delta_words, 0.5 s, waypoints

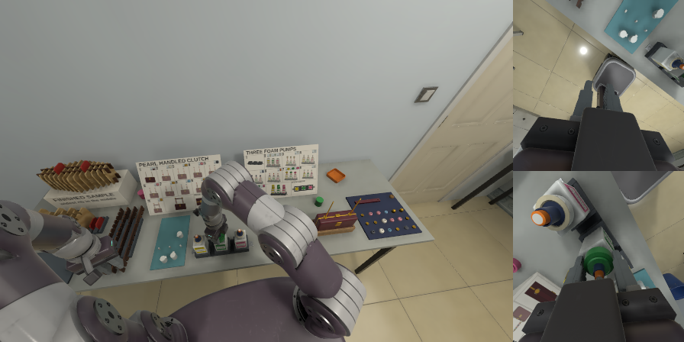R -161 790 357, 0 100 1, -31 1 -95, 46. L -438 619 185, 1 100 0, 85 0 53, 22. Base. Camera 919, 0 73 69, 100 0 0

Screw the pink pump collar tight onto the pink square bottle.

R right 0 cw 1 open 14 L right 0 B500500500
